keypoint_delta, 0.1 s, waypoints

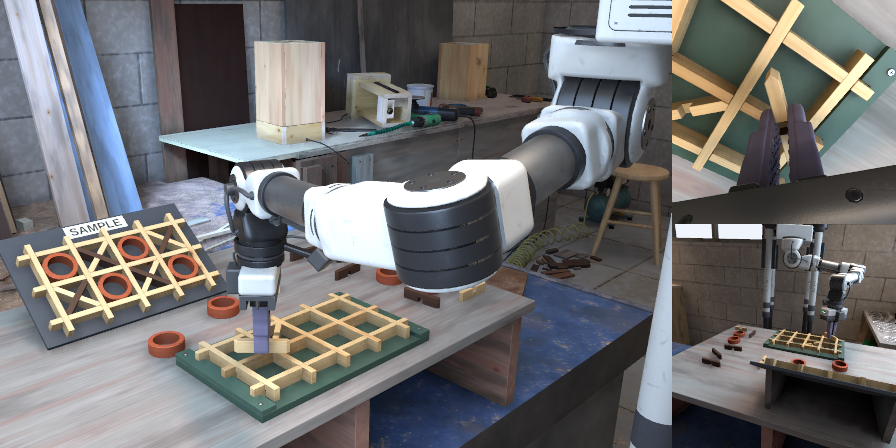R -99 454 871, -1 100 0, 1 0 -100, 8. Base. Camera 515, 0 31 95, 100 -1 0

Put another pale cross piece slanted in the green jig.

R510510492503500493502500509 B500500500
